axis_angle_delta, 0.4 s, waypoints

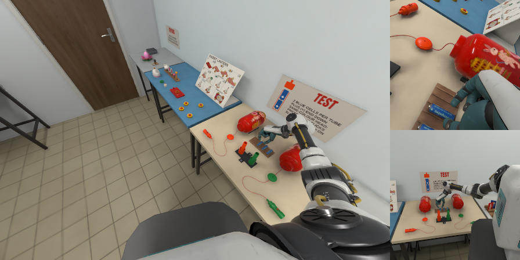R 453 -535 39, -6 17 -98, 94 35 0, 10, tips 15 29 124, 15 65 125, 6 43 74, -10 40 66, -22 39 59. Base. Camera 74 -23 691, 64 -14 -76, -21 -98 0

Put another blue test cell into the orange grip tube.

position: 0.0 0.0 -1.8; rotation: -0.63 0.22 -0.75 0.6; gripper: 0.3; thumb: 0.0 0.5 0.0; index: 0.0 -0.4 0.0; middle: 0.0 0.0 0.0; ring: 0.0 0.0 0.0; little: 0.0 0.0 0.0
